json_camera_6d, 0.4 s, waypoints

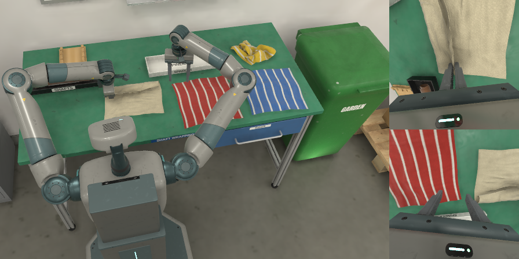R -76 -248 1747, -5 60 80, -100 -5 -2, 72. L -408 -168 1754, -12 33 94, 18 94 -31, 7. Base. Camera 2195, 5 -60 -80
{"right": {"position": [-0.076, -0.248, 1.747], "rotation": [-0.022, 0.799, -0.601, -0.999, -0.045, -0.024], "gripper": 0.072}, "left": {"position": [-0.408, -0.168, 1.754], "rotation": [0.977, -0.128, 0.171, 0.177, 0.935, -0.306], "gripper": 0.007}, "base": [0.000, 0.000, 0.000]}

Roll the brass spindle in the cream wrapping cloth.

{"right": {"position": [-0.076, -0.249, 1.747], "rotation": [-0.022, 0.799, -0.601, -0.999, -0.045, -0.024], "gripper": 0.072}, "left": {"position": [-0.406, -0.164, 1.751], "rotation": [0.977, -0.129, 0.171, 0.177, 0.935, -0.308], "gripper": 0.017}, "base": [0.000, 0.000, 0.000]}
